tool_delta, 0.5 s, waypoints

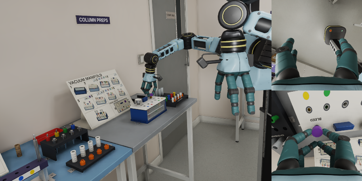R 50 332 1280, -14 99 9, -67 -3 -74, 22, tips 19 -18 131, 19 20 131, -19 7 127, -19 -5 127. L 245 185 543, 0 100 0, 5 0 100, 112, tips 19 66 131, 19 -66 131, -19 -66 131, -19 66 131. Base. Camera 451, -2 23 97, 100 9 0

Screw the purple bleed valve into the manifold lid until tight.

R500500502500500500514t500493500i500507500m500514503r500484503 L501500500 B500500500
